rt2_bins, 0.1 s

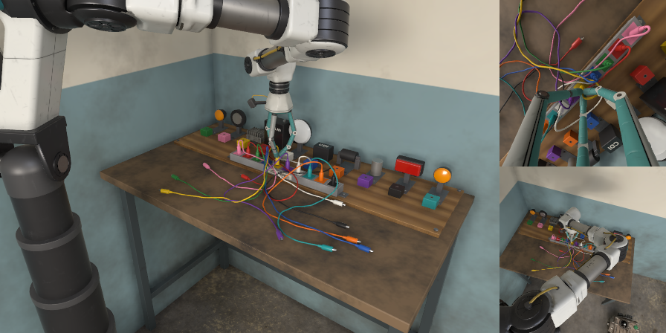R 530 -440 81, 1 0 -100, 95 -31 1, 1, tips 0 -6 199, 5 4 200, -6 5 200. Base. Camera -589 -516 608, 88 13 -46, 14 -99 -1

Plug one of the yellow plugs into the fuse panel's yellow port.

0 127 128 126 128 128 128 255 128 128 128 128 128 128 128 128 128 128 128 128
